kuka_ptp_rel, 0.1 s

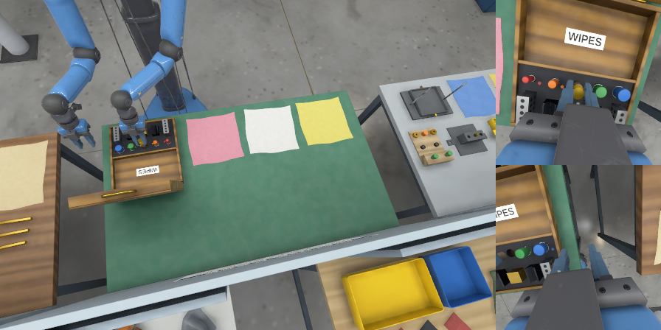R joints 11 5 108 3 -99 -12, 502 -289 120, 25 0 -97, 2 -100 0, 40. L joints -40 17 85 -13 -87 39, 510 -75 89, 34 1 -94, 1 -100 -1, 21. Torso joints 801. Base. Camera 1067 225 1166, -32 13 -94, 19 98 7

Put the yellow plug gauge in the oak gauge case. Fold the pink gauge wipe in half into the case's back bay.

L: PTP_REL {A1 -0.07, A2 0.05, A3 -0.89, A4 -0.04, A5 0.80, A6 0.25}
L: GRIP(0.0)
